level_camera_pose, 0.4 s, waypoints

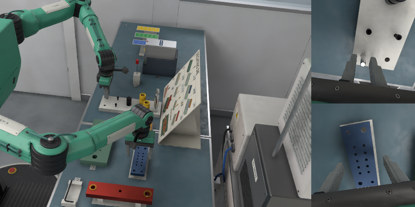R 8 1009 896, 1 100 -1, -100 1 8, 77. L -168 1020 1295, 0 100 1, -9 1 -100, 25. Base. Camera 1070, 5 63 77, 100 -7 0
R502752474501600499400501508077 L458755574500600501491501400025 B500500500

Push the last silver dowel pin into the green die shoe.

L458755574500600501491501400000
